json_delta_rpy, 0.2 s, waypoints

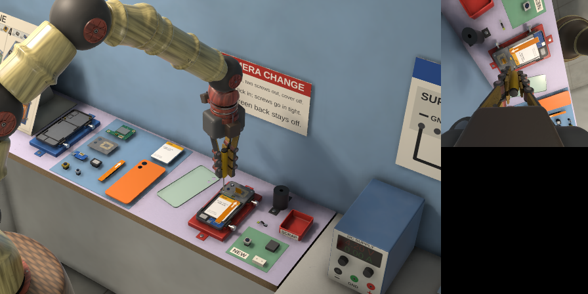R 643 -135 109, 0 0 -100, -96 29 0, 15. Camera -438 -1000 1280, 61 49 -62, 63 -78 0

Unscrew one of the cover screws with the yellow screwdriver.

{"arm": {"position": {"x": 0.0, "y": 0.0, "z": -1.7}, "rotation": {"roll": 0.0, "pitch": 0.1, "yaw": -23.0}, "grip": 0.00}}
